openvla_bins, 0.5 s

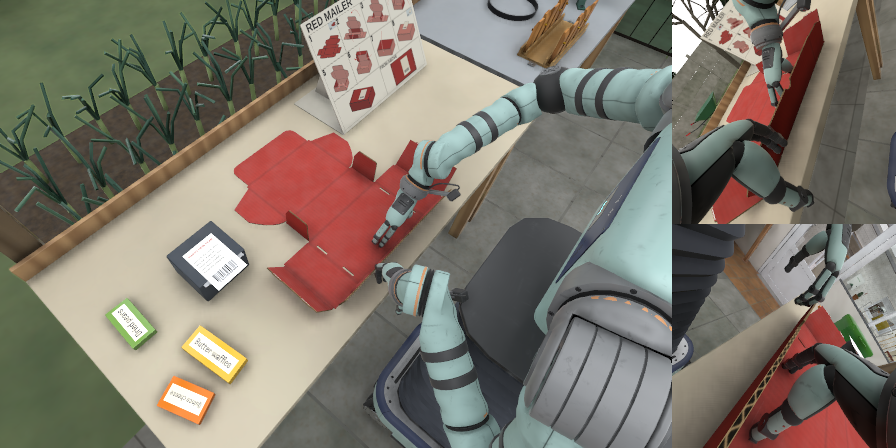R 130 17 962, -11 48 87, -66 62 -42, 78, tips 12 -7 104, 17 82 106, 3 85 105. L 111 140 821, -4 62 78, 34 74 -58, 62, tips 13 -2 105, 18 -77 105, 4 -77 105. Base. Camera 829, 3 -54 -84

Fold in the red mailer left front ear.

128 131 132 128 128 128 252 129 128 128 129 130 127 128 128 128 116 146 114 125 99 62 198 128 128 128 128 128 128 128 128 128 128 128 128
